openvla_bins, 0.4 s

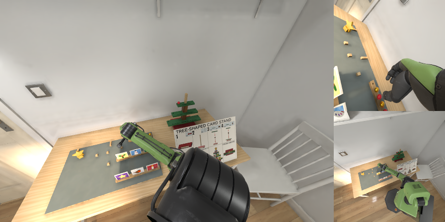R -250 158 750, 11 54 84, -74 -52 43, 30, tips 15 24 124, 24 70 125, 6 69 126, -10 41 66. Base. Head -60 39. Camera 740, 0 -78 -63

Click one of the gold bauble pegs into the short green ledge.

120 144 184 125 131 126 88 128 127 128 128 128 128 128 129 128 128 128 128 128 128 128 128 128
